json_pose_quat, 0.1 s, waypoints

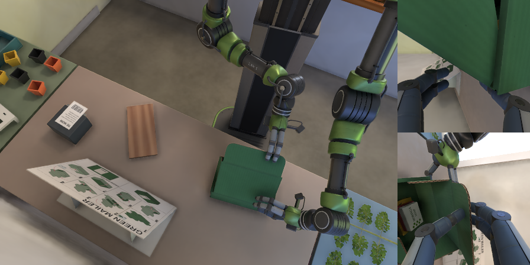R 439 57 1088, 97 4 -24, 24 1 97, 0, tips 0 -5 143, 12 8 146, -12 8 146. L 571 76 960, -12 -92 -37, 8 36 -93, 51, tips 0 36 146, 12 -33 146, -12 -33 146. Base. Camera 820 -75 1936, -42 -12 -90, -30 95 1
{"right": {"position": [0.439, 0.057, 1.088], "rotation": [0.426, 0.546, 0.568, 0.444], "gripper": 0.000, "thumb": [0.000, -0.005, 0.143], "index": [0.012, 0.008, 0.146], "middle": [-0.012, 0.008, 0.146]}, "left": {"position": [0.571, 0.076, 0.960], "rotation": [0.025, -0.067, -0.825, 0.560], "gripper": 0.051, "thumb": [0.000, 0.036, 0.146], "index": [0.012, -0.033, 0.146], "middle": [-0.012, -0.033, 0.146]}, "base": [0.000, 0.000, 0.000]}

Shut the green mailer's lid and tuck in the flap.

{"right": {"position": [0.437, 0.057, 1.067], "rotation": [0.467, 0.512, 0.531, 0.488], "thumb": [0.000, 0.018, 0.130], "index": [0.012, -0.018, 0.131], "middle": [-0.012, -0.019, 0.131]}, "left": {"position": [0.569, 0.075, 0.958], "rotation": [0.027, -0.065, -0.826, 0.559], "gripper": 0.050, "thumb": [0.000, 0.035, 0.145]}}
